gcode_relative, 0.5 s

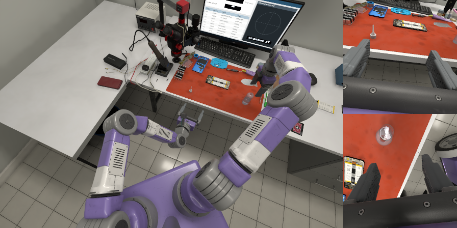R 359 -637 194, 0 0 -100, -96 30 0, 70. L 413 -310 94, 66 -73 -17, -74 -67 0, 94. Camera 30 -24 885, 45 -18 -88, -37 -93 0

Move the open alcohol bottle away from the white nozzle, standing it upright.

T1 G91 G1 X-3.2 Y4.1 Z7.2
T2 G91 G1 X-0.1 Y0.0 Z0.0
